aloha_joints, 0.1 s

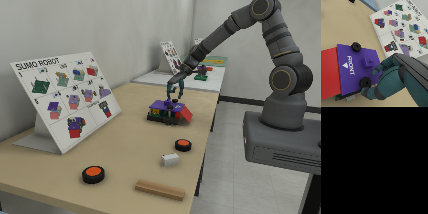R joints 43 25 16 107 43 42 -99, 478 -113 93, 0 -1 -100, 77 63 -1, 22, tips 13 15 105, 13 63 105, 6 36 62. Torso joints 498. Base. Camera 263 868 378, 26 -91 -32, -96 -29 5
[0.746, 0.439, 0.285, 1.876, 0.744, 0.726, -1.732, 0.28, 0.013, 0.015, 0.105, 0.013, 0.063, 0.105, 0.006, 0.036, 0.062, 0.498, 0.000, 0.000, 0.000]

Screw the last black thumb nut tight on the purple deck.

[0.729, 0.683, 0.316, 1.511, 0.462, 1.187, -2.037, 0.28, 0.013, 0.015, 0.105, 0.013, 0.064, 0.105, 0.006, 0.036, 0.062, 0.498, 0.000, 0.000, 0.000]
